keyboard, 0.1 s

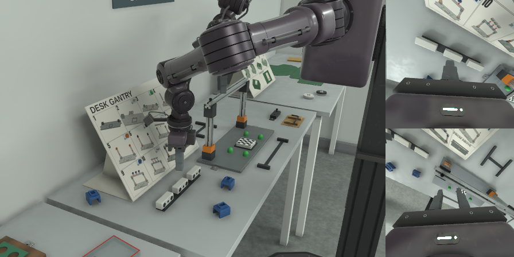R 104 358 1205, 1 100 -1, -14 1 99, 34. L -29 526 969, 1 100 0, 13 0 99, 0. Base. Camera 1399, 1 39 92, 100 -2 0

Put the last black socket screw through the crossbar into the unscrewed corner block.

R> d19 f1 w13 q8
